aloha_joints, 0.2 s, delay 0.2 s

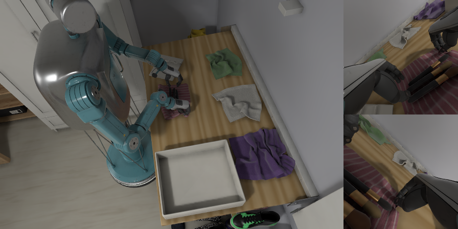R joints 15 14 -53 95 -20 -70 67, 419 -70 795, 10 1 -100, 99 -12 9, 0, tips 16 42 123, 17 54 124, 3 44 124. L joints 12 24 -41 111 7 -73 44, 394 112 838, -10 -10 -99, -99 9 9, 34, tips 15 -23 124, 21 -71 125, 4 -72 125. Torso joints 390. Base. Camera 328 -798 1915, 1 55 -84, 98 -18 -11
[0.217, 0.424, -0.717, 1.941, 0.124, -1.267, 0.766, 0.35, 0.015, -0.023, 0.124, 0.021, -0.071, 0.125, 0.004, -0.072, 0.125, 0.268, 0.241, -0.929, 1.663, -0.356, -1.228, 1.164, 0.00, 0.016, 0.042, 0.123, 0.017, 0.054, 0.124, 0.003, 0.044, 0.124, 0.390, 0.000, 0.000, 0.000]

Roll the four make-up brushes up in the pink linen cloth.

[0.188, 0.384, -0.746, 1.984, 0.106, -1.368, 0.794, 0.31, 0.016, -0.027, 0.124, 0.021, -0.068, 0.125, 0.004, -0.070, 0.125, 0.268, 0.241, -0.929, 1.660, -0.356, -1.227, 1.165, 0.00, 0.019, 0.068, 0.110, 0.020, 0.036, 0.116, 0.006, 0.036, 0.119, 0.390, 0.000, 0.000, 0.000]
